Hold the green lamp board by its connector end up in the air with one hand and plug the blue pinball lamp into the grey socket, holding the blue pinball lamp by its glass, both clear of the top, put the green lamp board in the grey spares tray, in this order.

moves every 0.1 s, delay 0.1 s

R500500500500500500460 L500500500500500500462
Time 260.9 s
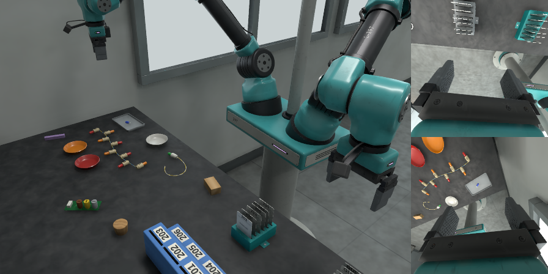C531 R400598568500600500463500593094 L578613383500600501446500584094

R501503500500501500460 L496501501
R502506500500502501460 L491502503500501500500
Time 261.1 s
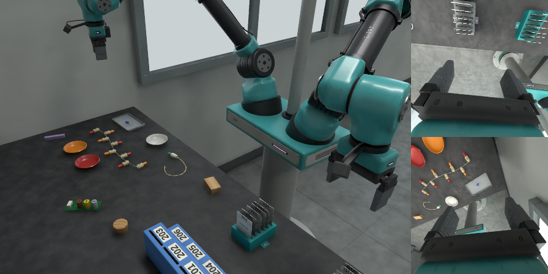C531 R400599568500600500463500593089 L578613383500600501446500584089

R503513500500505502460 L480505507500502500500
R505520500500508503460 L468508512500503501500
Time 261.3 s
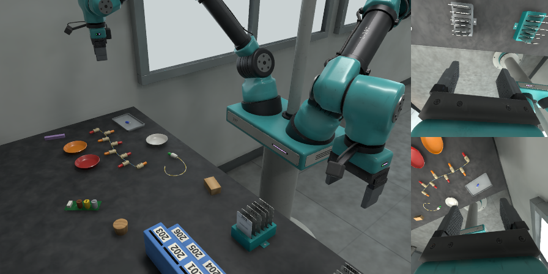C531 R401600568498600500465500594071 L575613384500600501446500584071

R506528501500510503462 L457511515500505501500
R508533501500512504500 L449513518500506501500
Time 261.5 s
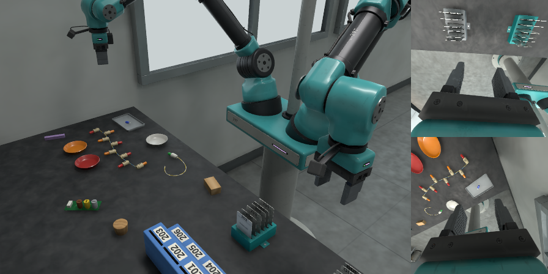C531 R402606568496600500472499596053 L567615387499600500449499586056

R509535501500513505500 L446514519500505501500
R509535501499514505500 L445513520499505501500
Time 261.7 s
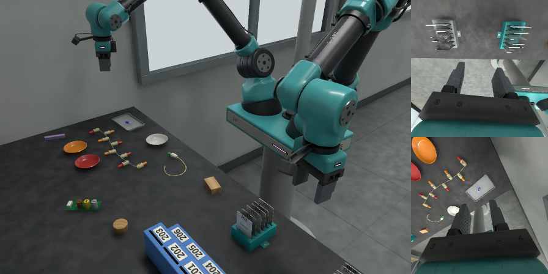C531 R404613568493600501482498598035 L555618391499600501453499588056

R509534500499513505500 L446513519499506501500
R509534500500513505500 L446514519500506501500
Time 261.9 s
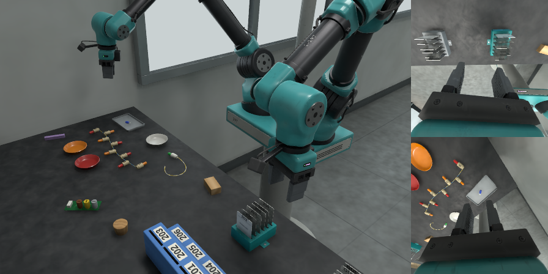C531 R406621568490599501492498600028 L543621395499600500456500590056

R509535500500513505500 L445514519500506502500
R509535501500513505500 L445513519500506502500
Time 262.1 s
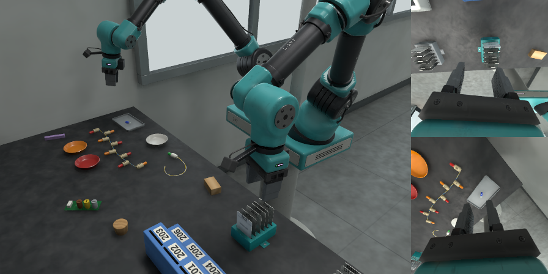C531 R407629568486599503502498600028 L531625399498600500461499592056

R509535501500513505500 L445513519500505501500
R509535501500513505500 L446514519500505501500
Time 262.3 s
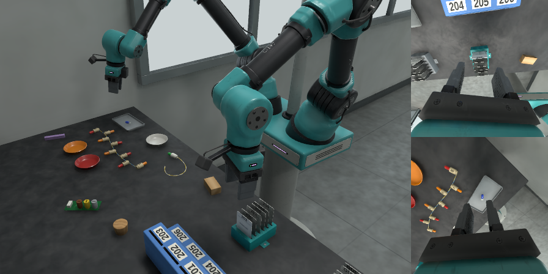C531 R410637568482598504513498599028 L519627403497600500465499594056

R508533501499512504500 L447514519500506501500
R507533501499510503500 L445514519500506502500
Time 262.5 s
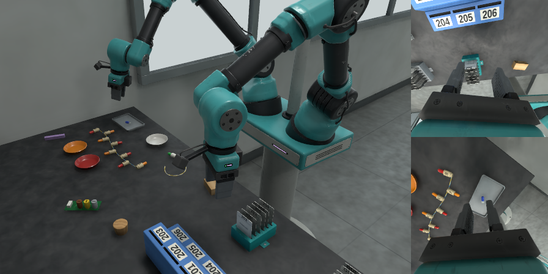C531 R411644569479598506522499598028 L507630408497600500469499595056

R505529501500507503500 L446513519499506502500
R503525500500504502500 L445513519499506501500
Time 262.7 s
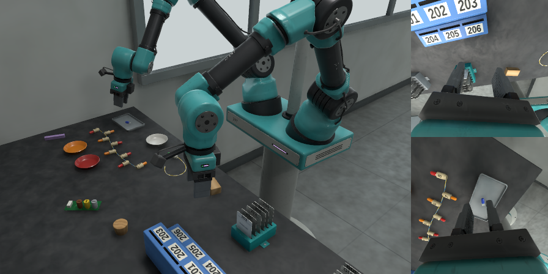C531 R413651569478597507529499596028 L495633412496600500473499596056

R501518500 L446513519500505501500
R500512500 L445514520500505501500
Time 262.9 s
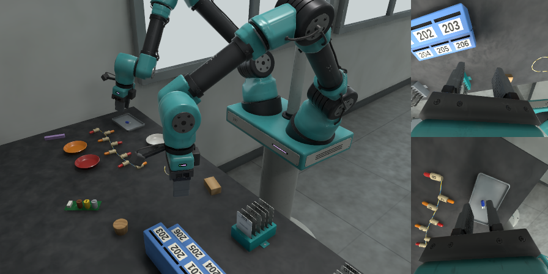C531 R413657569477597508531500595028 L483636416495600500477499597056

R500505500 L446514519500506501500
R500502500 L444514519500506502500
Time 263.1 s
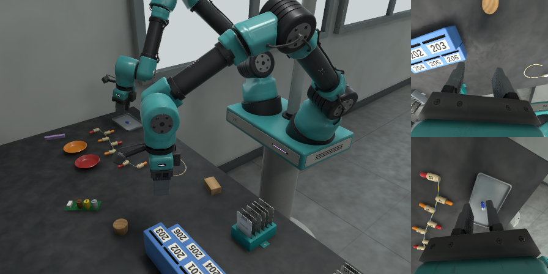C531 R413659569477597508531500595028 L471639420495600500481499598056

L446513519499506502500
L446514520499506501500
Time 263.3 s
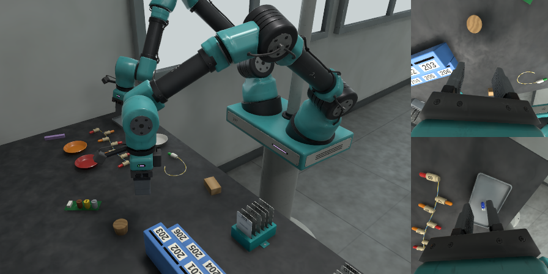C531 R413659569477597508531500595028 L458642424494600500486499599056

L446514519500505501500
L444514519500505502500
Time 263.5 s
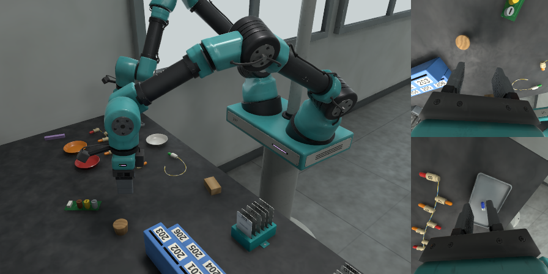C531 R413659569477597508531500595028 L446646429494600500490500600056

L449514518499505501500
L456515516499505501500
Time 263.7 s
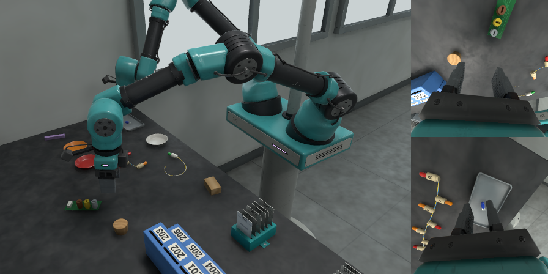C531 R413659569477597508531500595028 L434648433492600500494499600056

L463516512500504501500
L471519509500503501500
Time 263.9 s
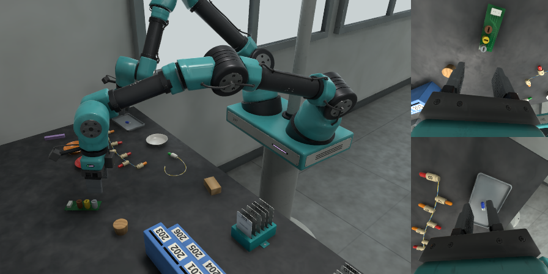C531 R413659569477597508531500595028 L425652436492600500498500600056

L480521507
L490516503
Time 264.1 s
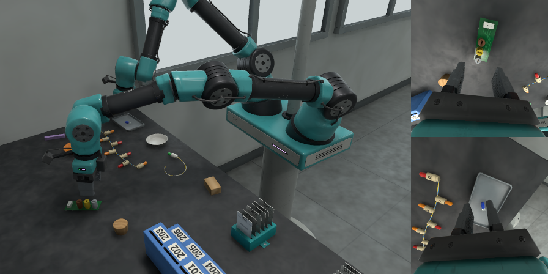C531 R413659569477597508531500595028 L420656438492600500500500600056

L497511501
L499505500
